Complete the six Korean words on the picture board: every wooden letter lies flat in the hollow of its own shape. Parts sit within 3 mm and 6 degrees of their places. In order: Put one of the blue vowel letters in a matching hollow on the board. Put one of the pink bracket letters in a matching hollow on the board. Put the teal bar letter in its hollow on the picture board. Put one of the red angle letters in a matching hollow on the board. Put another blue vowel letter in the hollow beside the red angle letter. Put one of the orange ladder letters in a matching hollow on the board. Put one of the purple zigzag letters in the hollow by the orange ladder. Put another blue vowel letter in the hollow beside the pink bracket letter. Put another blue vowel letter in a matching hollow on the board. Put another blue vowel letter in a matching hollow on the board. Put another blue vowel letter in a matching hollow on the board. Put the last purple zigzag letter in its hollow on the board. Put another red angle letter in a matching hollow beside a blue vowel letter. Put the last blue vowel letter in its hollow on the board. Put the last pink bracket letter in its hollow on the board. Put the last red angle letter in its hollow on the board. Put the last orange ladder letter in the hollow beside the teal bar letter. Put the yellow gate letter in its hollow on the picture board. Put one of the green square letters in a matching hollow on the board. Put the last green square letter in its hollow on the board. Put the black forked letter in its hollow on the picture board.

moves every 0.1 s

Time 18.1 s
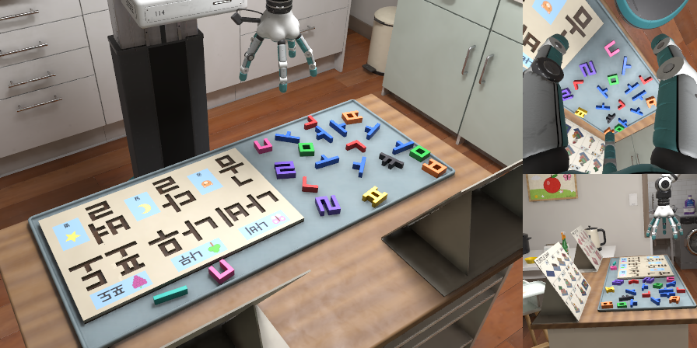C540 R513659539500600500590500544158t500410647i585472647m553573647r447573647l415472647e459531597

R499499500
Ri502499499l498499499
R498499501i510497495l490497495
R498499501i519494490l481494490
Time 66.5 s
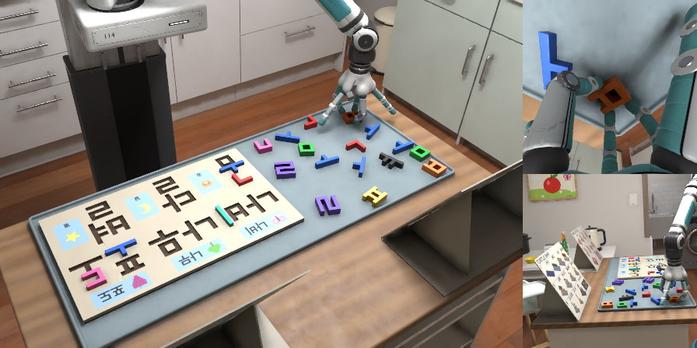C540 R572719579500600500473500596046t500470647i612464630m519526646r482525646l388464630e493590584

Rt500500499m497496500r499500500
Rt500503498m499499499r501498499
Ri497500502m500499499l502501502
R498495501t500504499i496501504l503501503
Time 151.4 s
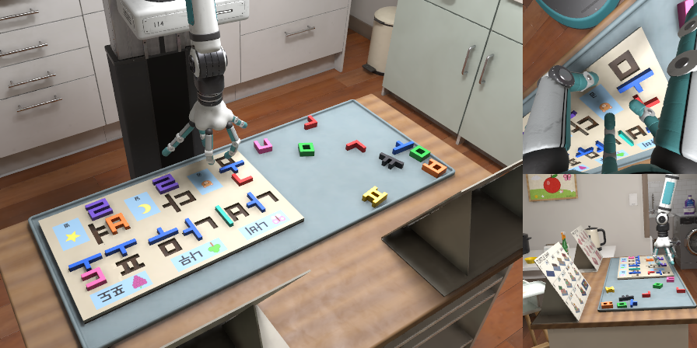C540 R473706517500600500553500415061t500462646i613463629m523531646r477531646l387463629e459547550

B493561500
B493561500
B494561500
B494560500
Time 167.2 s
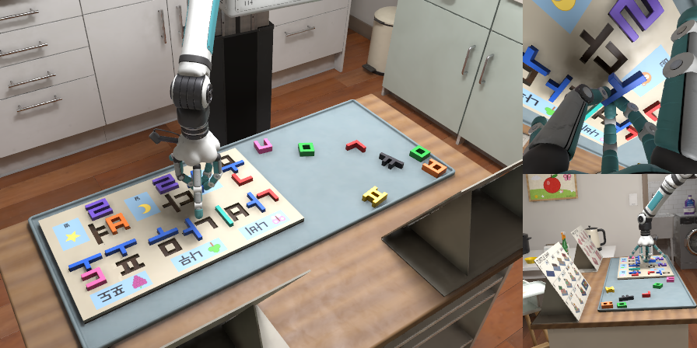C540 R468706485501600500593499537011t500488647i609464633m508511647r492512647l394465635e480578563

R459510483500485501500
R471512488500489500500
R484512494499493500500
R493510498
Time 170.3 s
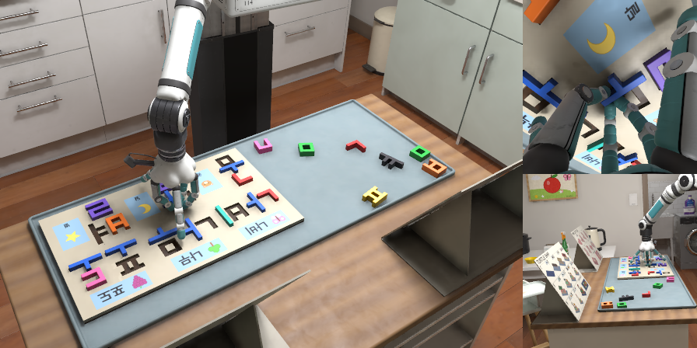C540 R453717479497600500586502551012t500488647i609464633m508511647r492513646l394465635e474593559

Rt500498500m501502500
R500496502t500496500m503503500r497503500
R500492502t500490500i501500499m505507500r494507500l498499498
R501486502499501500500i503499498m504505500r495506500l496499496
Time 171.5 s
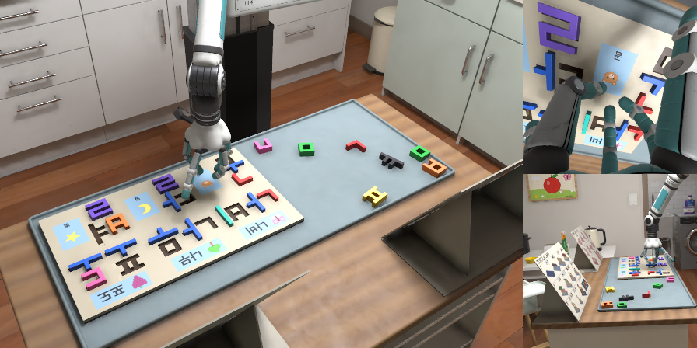C540 R474707502498600499599502484027t500479647i610464632m513518647r487518646l388464630e484567568

R541500549500540499500
R541501549500539499500
R541504548500538499500
R540506546500536499500
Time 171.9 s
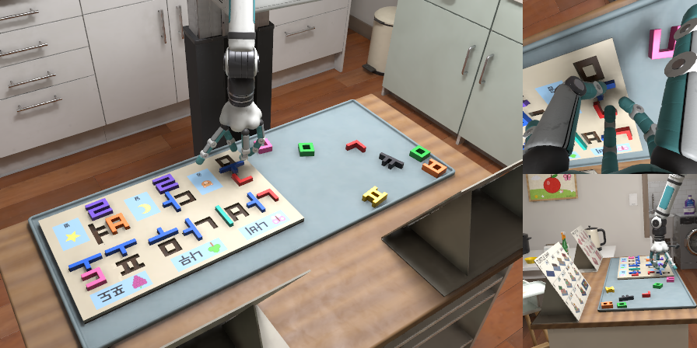C540 R493708523498600499573501432027t500479647i611464631m513518647r487518646l388464630e494557574

R536506543500532499500
R528506534500525499500
R519506524501518499500
R510505513501510499500
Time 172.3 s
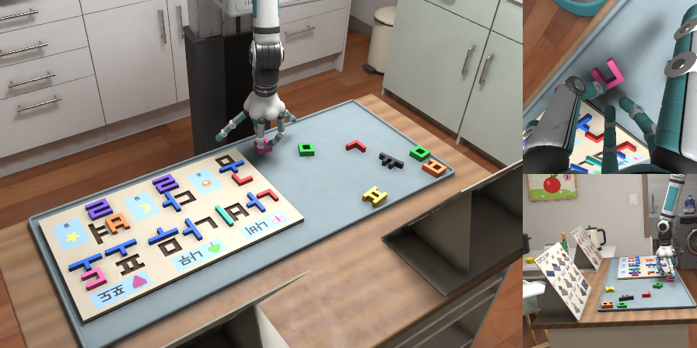C540 R506711538499600500541500409027t500479647i611464630m513518647r487518646l388464630e502555576

R504503505
R500501501500501499500
hold
R499499501
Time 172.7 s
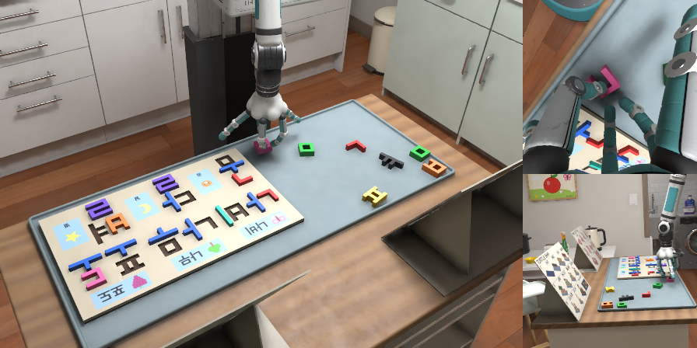C540 R507712539500600500538500407027t500479647i611464630m513518647r487518646l388464630e503555576

hold
hold
hold
R499500500
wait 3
R499505501t500504500i501499499m498497500r501498500
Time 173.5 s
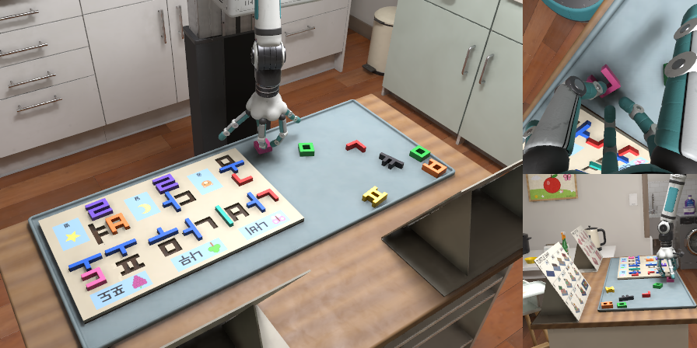C540 R507713539500600500538500408027t500479647i611464631m513518647r487518646l388464630e503555576

R498511500t500505500m497496500r502497500
R499513500t500505500m497496500r502497500
R499511500t500505500i501500499m497496500r503497500
R499506501t500505500m497496500r503497500
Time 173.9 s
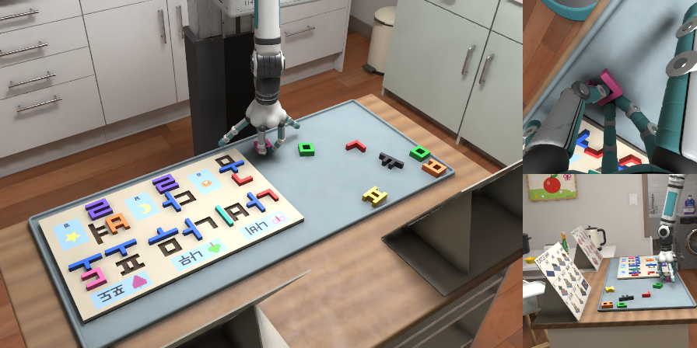C540 R507718538500600500538500408016t500486647i612463630m509513647r490514646l388464630e503559573

R499502501t500505500m497496500r503496500
R500500501t500505500m497495500r502496500
Rt500501499m500499499r503496500
Rt500504497i501500499m498497497r501498498l501500501
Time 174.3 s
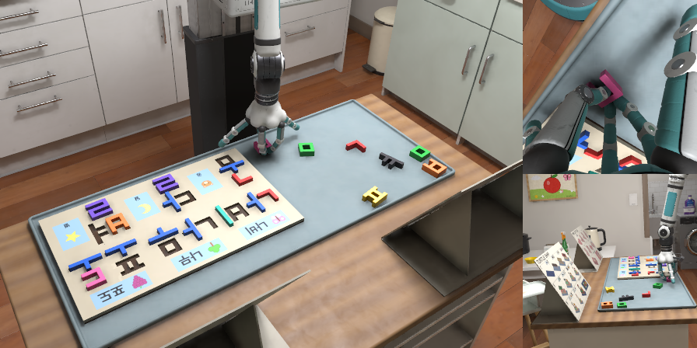C540 R507718538500600500538500408011t500488647i611464631m508511647r492512647l388464630e503560572

Ri499500501l504501504
R499496501t500504498i498501501m499497499l505501504
R499492501i498501501l505501504
R499487500500499500500
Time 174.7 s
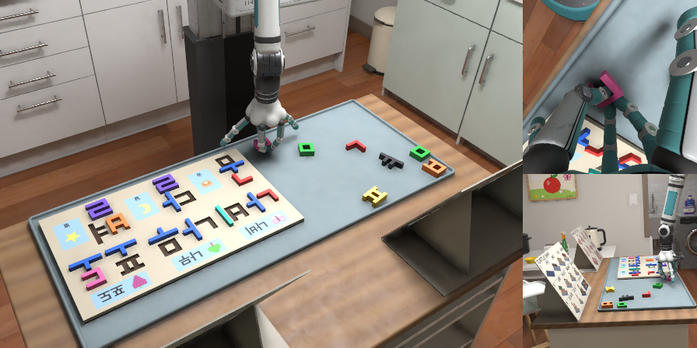C540 R507716539500600500538500408010t500488647i608465633m507511647r492512646l393465634e503559573

R498483498500498500500i496501503r500498500l504501503
R493481494500493500500
R487481487500487500500
R479486478500479500500
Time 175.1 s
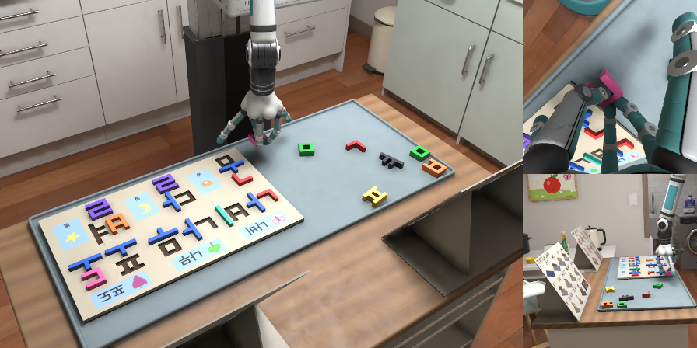C540 R504710535500600500548500412010t500488647i605466636m507511647r492512647l396466636e500554577

R472491471500471500500
R467495466500466500500i499501501
R464497463500463500500
R464499462500461500500
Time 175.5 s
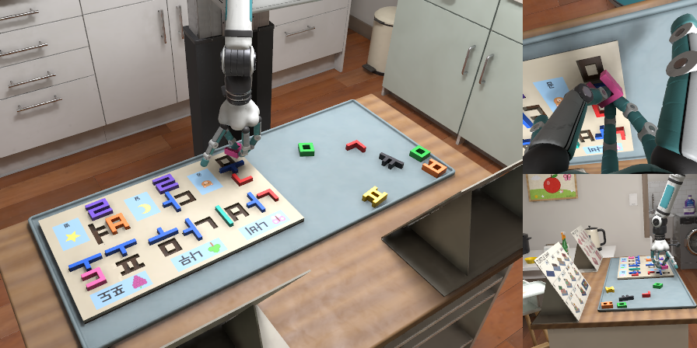C540 R488707519500600500588500452010t500488647i604467637m507511647r492512647l396466637e492557574

R464500462499460500500
R464500462499460500500
R465500463499460500500
R466502464499460500500
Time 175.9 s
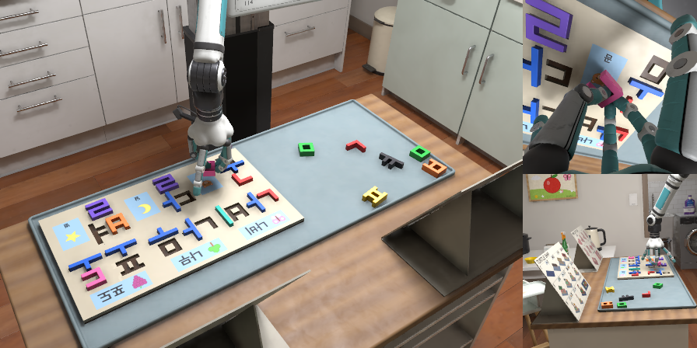C540 R472708502501600500599499511010t500488647i603467637m507511647r492512647l396466637e483566569

R468505466500462501500
R474508473500469501500
R481509480499477500500
R489508489499486500500
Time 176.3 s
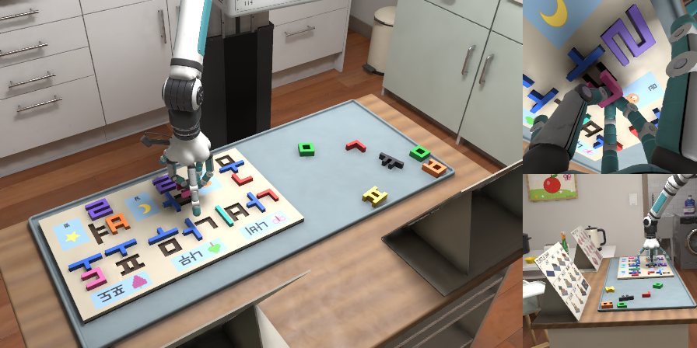C540 R461712491501600501586499551010t500488647i603467637m507511647r492512647l396466637e477578564

R495508496499494500500
R498506499499498501500
R500503500
R501500501
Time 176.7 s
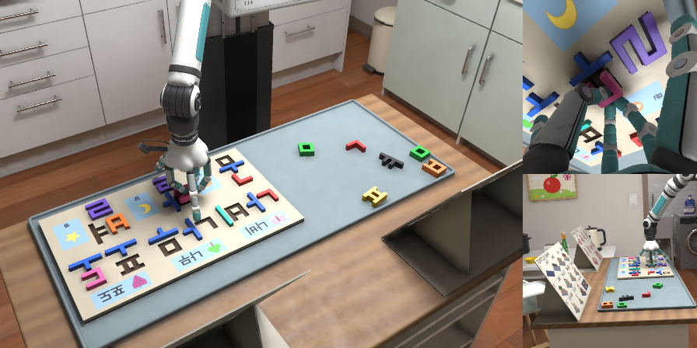C540 R460714490500600500584500554010t500488647i603467637m507511647r492512647l396466637e476581562

hold
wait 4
R501499502
hold
R501498501m500496498
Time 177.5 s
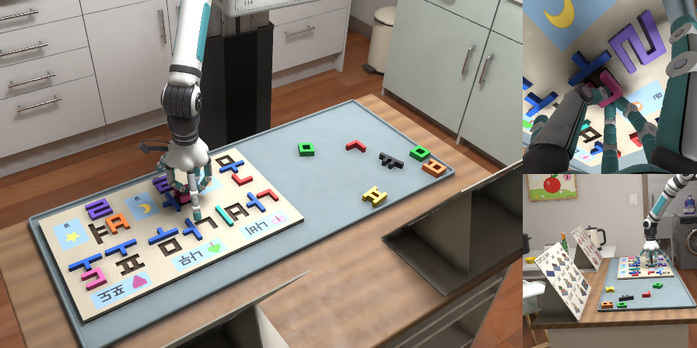C540 R461714490500600500584500554010t500488647i603467637m507511647r492512647l396466637e476581562

hold
hold
R500499500500502500500
R500499500500505500500
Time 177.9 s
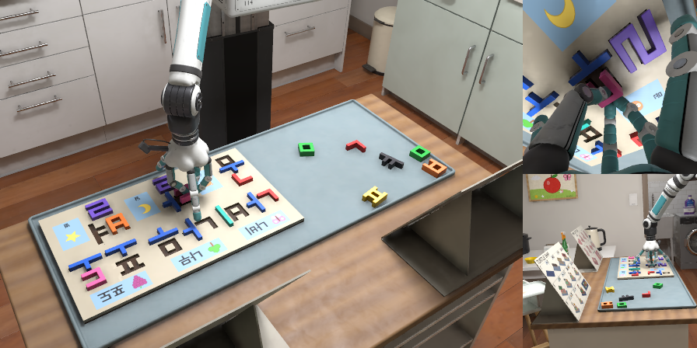C540 R461714490500600500584500554010t500488647i603467637m508510647r492512646l396466637e476581562

R500500501
R500501501
R500503501
R500504501
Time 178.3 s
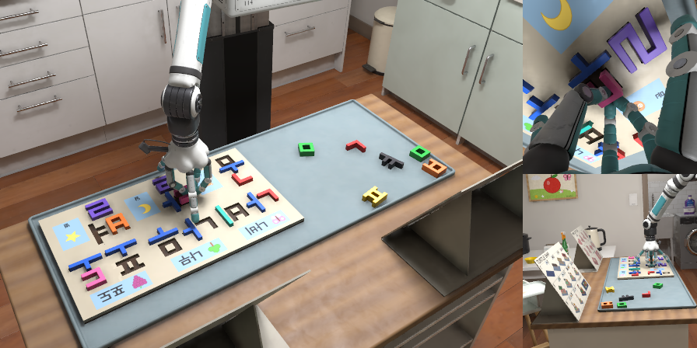C540 R461715490500600500587500550010t500488647i603467637m508510647r492512646l396466637e476582562

R500504501
R500503501
hold
hold
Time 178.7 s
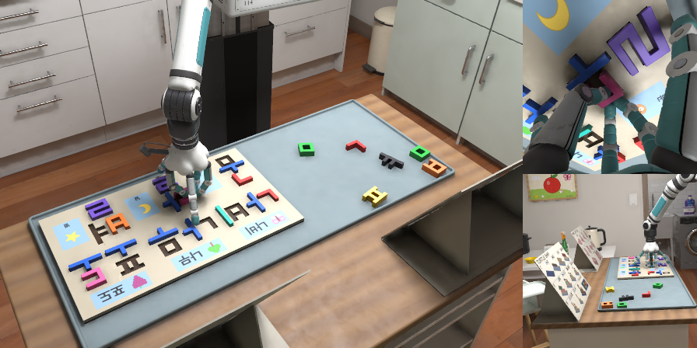C540 R461717490500600500587500550010t500488647i603467637m508511647r492512646l396466637e476583562

R500500501t500502499m500498499r500498499
Rt500501500m500499500r500499500
Rt500499500m500501500r500501500
Rm501501500r499501500
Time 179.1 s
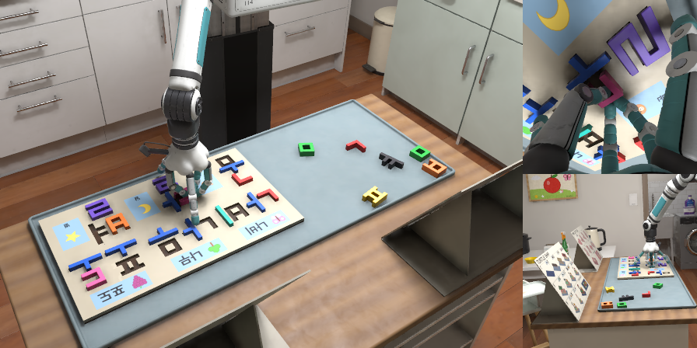C540 R461717490500600500587500550011t500488647i603467637m508511647r492513647l396466637e476583562

Rt500498500
Rm501501500r499501500
R500496501t500496500m503503500r497503500
R501492501t500490500i503499498m505507500r494506500l497499498
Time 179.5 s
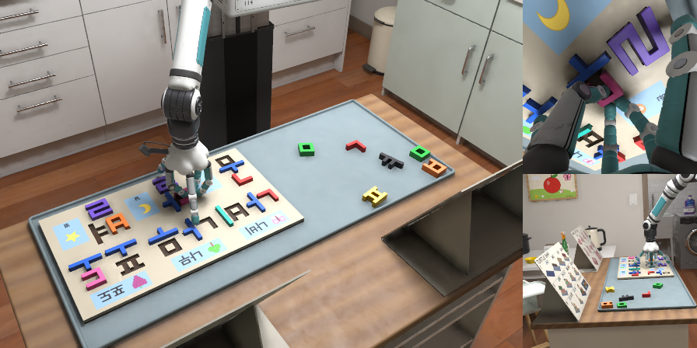C540 R461716490500600500587500550017t500485647i603467637m509513646r490514646l396466636e476583562

R501485501i506498495m504506500r495505500l494498495
R503481503t500495500i507497494m502503500r498503500l493498495
R511480507500501500500t500499500i506498495r500500501l495499495
R520482511r501499500l496499497
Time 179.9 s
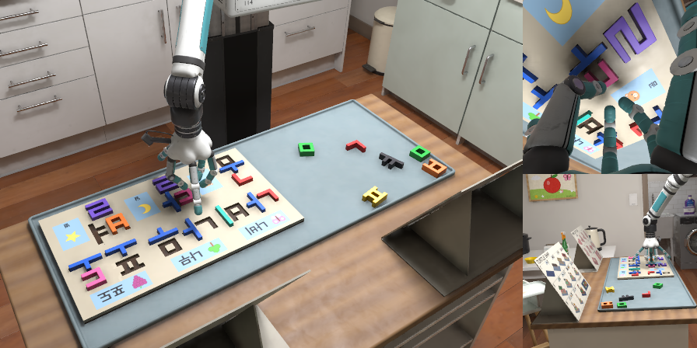C540 R464708491500600500587500549028t500478646i611464631m512517646r487518647l390464631e478577564

R533488517500501500500i502499498
R544494523500502500500
R554498527
R559499529
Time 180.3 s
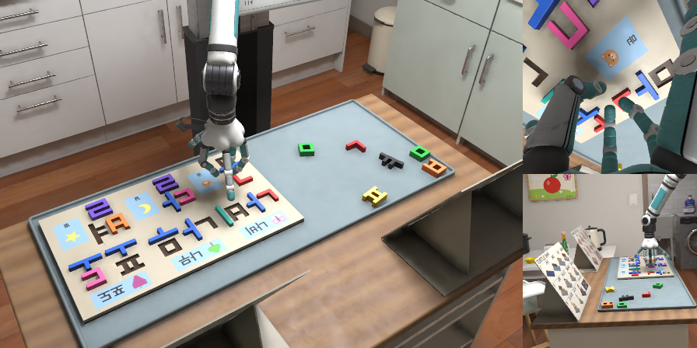C540 R485706501500600500588500548027t500478646i612463629m512517646r488517646l387463629e487567567

R561499531
R561499531
R560499531500500499500
R560499531500499499500
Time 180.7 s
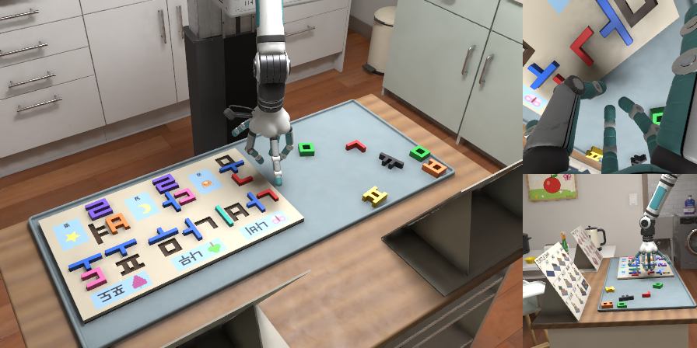C540 R512706514500600500588501548027t500478646i612463629m512517646r488517646l387463629e502561572

R560499531
R561499531500498499500
R560499530500497499500
R560500530501497499500
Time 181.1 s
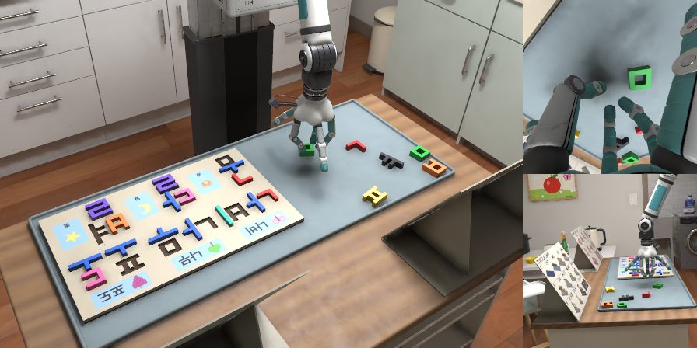C540 R539706527500600499586501551027t500478646i612463629m512517646r488517646l387463629e517557577

R560503530501498499500
R559505530500498500500
R554507528500497500500
R546508524
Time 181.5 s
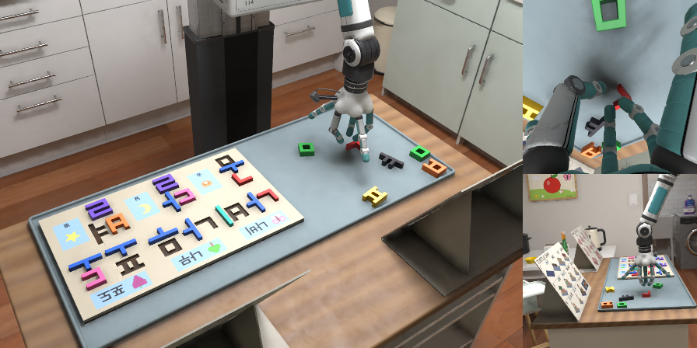C540 R562709537499600499584501554027t500478646i612463629m512517646r488517646l387463629e533559583

R534508518
R522507511500499499500
R511505506
R504503503
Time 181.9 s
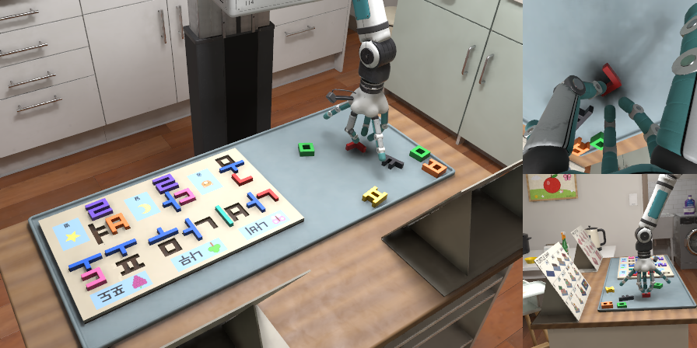C540 R574712543499600499584501555027t500478646i612463629m512517646r488517646l387463629e540563586

hold
hold
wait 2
R498499500
R497499499
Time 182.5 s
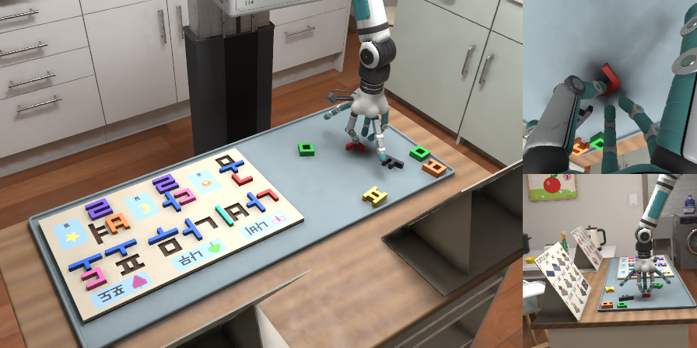C540 R574713543500600500584500555027t500478646i612463629m512517646r488517646l387463629e540563586

hold
hold
hold
R499505500t500503500m499498500r502498500
R499511500t500505500m498496500r503496500
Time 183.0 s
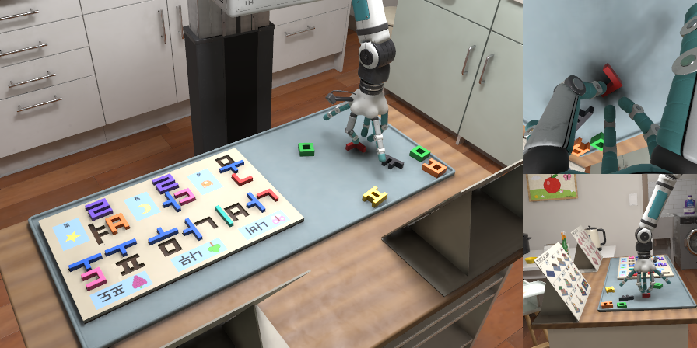C540 R573713543500600499584500555026t500479646i612463629m512517646r488517646l387463629e540564585

R499513500m498496500
R499511501t500505500m497496500r503496500
R499506501t500505500m497496500r503496500
R498502501t500505500m497496500r503496500
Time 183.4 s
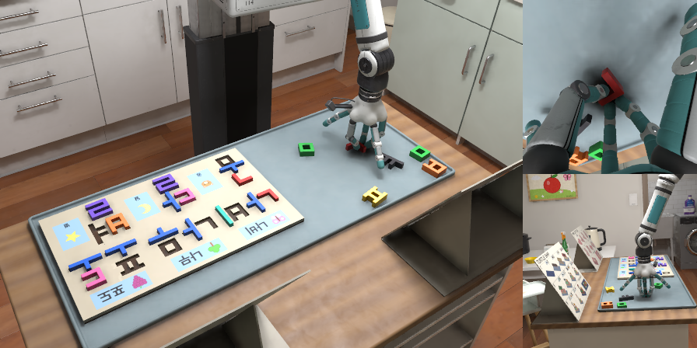C540 R573718543500600500584500555014t500485647i612463629m509512647r491512647l387463629e542567583

R499500500t500505500m497496500r503496500
Rt500500499m498498500r500499500
R499499500t500502498i499501501m499498498r501498498l501500501
Ri496501503l502501502
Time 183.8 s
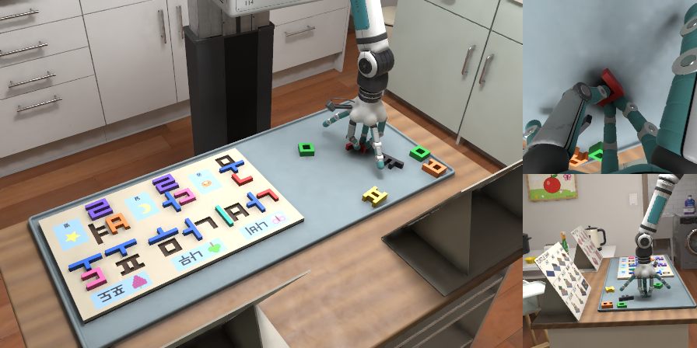C540 R573719543500600500584500555010t500487647i612464630m508510647r493511647l388463630e542567583

R499495500t500504499i496501504m499498499r502497499l503501502
R498491500i497501503l503501502
R497485500i496501503r501498499l503501502
R495481498i498501502r501497499l503501503
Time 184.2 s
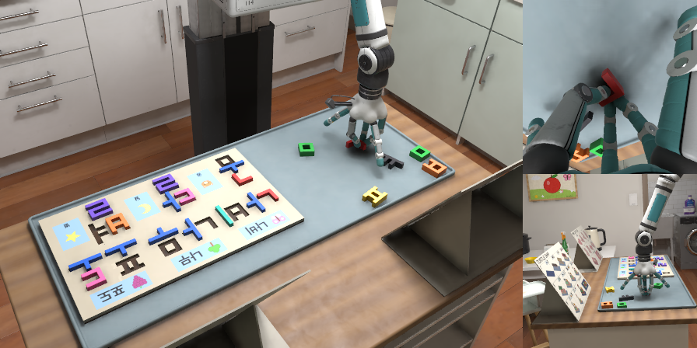C540 R573715542500600499584500555010t500487647i607465634m508511647r493510647l392465633e540565584

R487478491501501500500i498501501
R477479483501502500500
R465484472500502499500
R454489464500503499500
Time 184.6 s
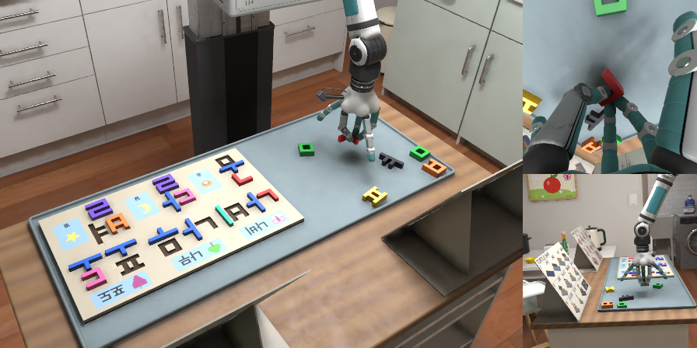C540 R566708537500600500585500553010t500487647i605466635m508511647r493510647l394465635e532559583

R447494460500503500500
R445497457500502501500
R445500457500502501500
R445500457
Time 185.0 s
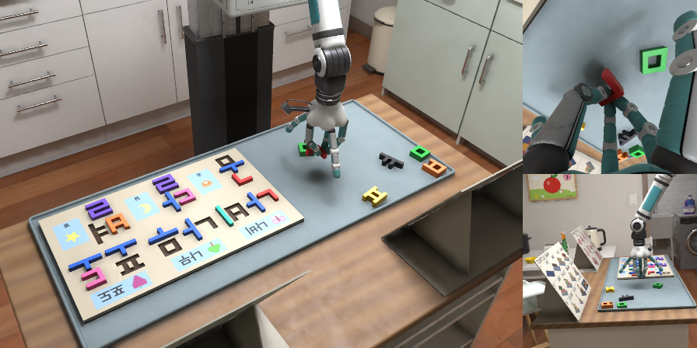C540 R543706519501600501587499550010t500487647i605466635m508511647r493510647l394465635e519562575

R444499457499501500500
R444499457
R445499457
R446499457
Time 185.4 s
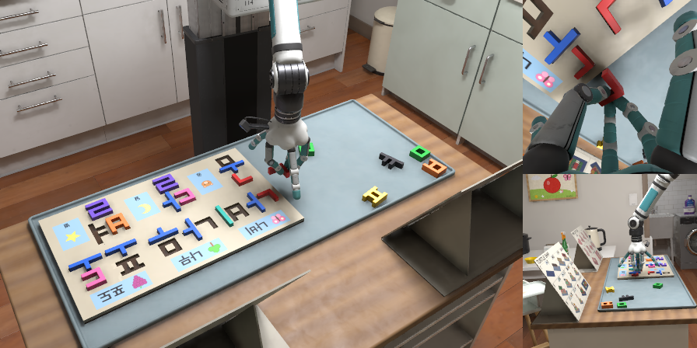C540 R515706498501600500587499549010t500487647i605466635m508511647r493510647l394465635e505568567

R445499457499499501500
R445500457499498501500
R446503458500498500500
R449507460500497500500
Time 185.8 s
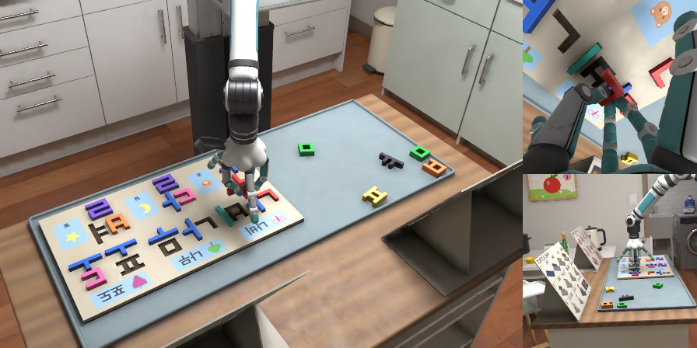C540 R494706481501600500586499550010t500487647i605466635m508511647r493510647l394465635e492582560

R458510467
R468511474499498501500m500497498r501497498l499500499
R481510484
R491509494
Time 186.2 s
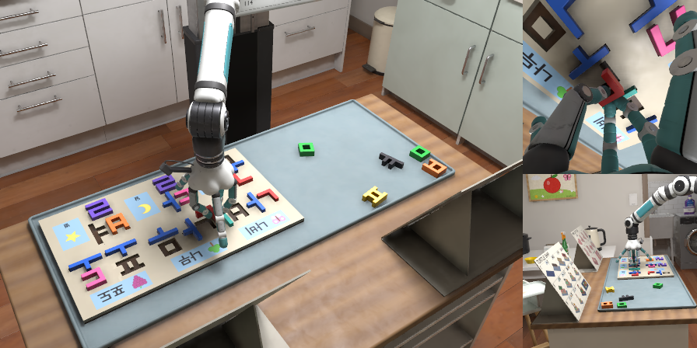C540 R476712467500600501584499554009t500487647i605466635m508510647r493510647l394465635e485600556

R498507499m500498499l501500501
R500504500499500500500
R501501500
Rl499500499
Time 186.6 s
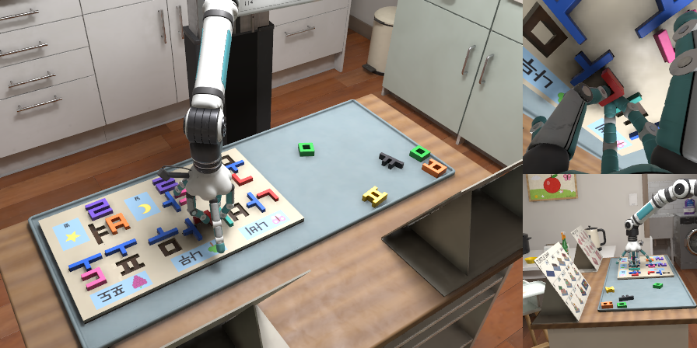C540 R475714467500600500584500554009t500487647i605466635m508510646r493510647l394465635e484602556

hold
hold
Rl501500500
hold
R501498502
